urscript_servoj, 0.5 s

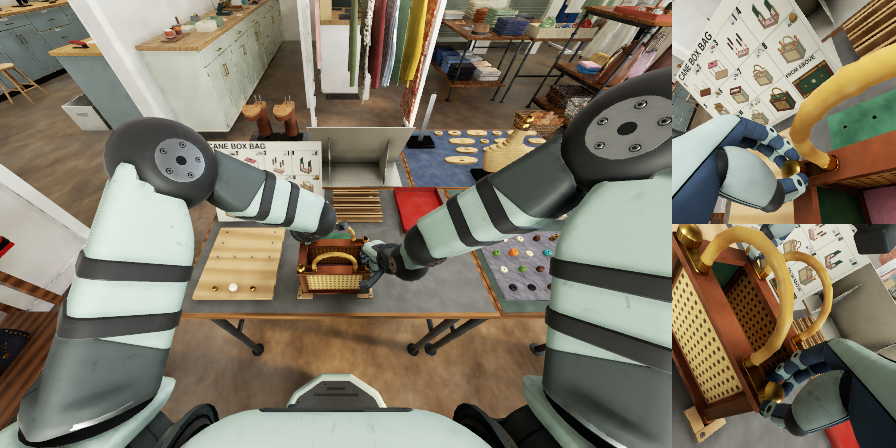R joints 140 5 25 134 15 27 -7, 424 -91 146, -1 0 -100, 94 33 -1, 13, tips 12 27 104, 20 53 105, 5 52 104, -8 34 52. L joints 127 -5 40 105 57 4 40, 514 90 146, 0 0 -100, -87 -49 0, 13, tips 14 -28 103, 20 -53 105, 5 -55 105, -8 -34 51. Torso joints 746. Base. Head 0 50. Camera 131 -1 682, 64 0 -77, 0 -100 0
servoj([2.4488, 0.0921, 0.4307, 2.3383, 0.2705, 0.4670, -0.1222]) # right
rq_move(213) # right
set_thumb([0.012, 0.027, 0.104]) # right
set_index([0.020, 0.053, 0.105]) # right
set_middle([0.005, 0.052, 0.104]) # right
set_ring([-0.008, 0.034, 0.052]) # right
servoj([2.2174, -0.0800, 0.6949, 1.8378, 0.9872, 0.0616, 0.6971]) # left
rq_move(213) # left
set_thumb([0.014, -0.028, 0.103]) # left
set_index([0.020, -0.053, 0.105]) # left
set_middle([0.005, -0.055, 0.105]) # left
set_ring([-0.008, -0.034, 0.051]) # left
set_torso([0.746])
set_base([0.000, 0.000, 0.0000])
set_head([-0.0010, 0.8789])

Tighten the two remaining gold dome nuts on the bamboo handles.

servoj([2.3269, -0.1573, 0.7894, 2.1737, 1.0439, 0.0819, 1.0676]) # right
rq_move(255) # right
set_thumb([0.015, 0.034, 0.102]) # right
set_index([0.019, 0.048, 0.104]) # right
set_middle([0.006, 0.050, 0.103]) # right
set_ring([-0.008, 0.035, 0.049]) # right
servoj([2.2678, 0.2651, 0.5252, 1.9865, 0.3437, 0.2533, -0.4051]) # left
rq_move(255) # left
set_thumb([0.014, -0.042, 0.098]) # left
set_index([0.019, -0.046, 0.103]) # left
set_middle([0.005, -0.047, 0.102]) # left
set_ring([-0.008, -0.035, 0.048]) # left
set_base([0.000, 0.000, 0.0002])
set_head([0.0014, 0.8788])
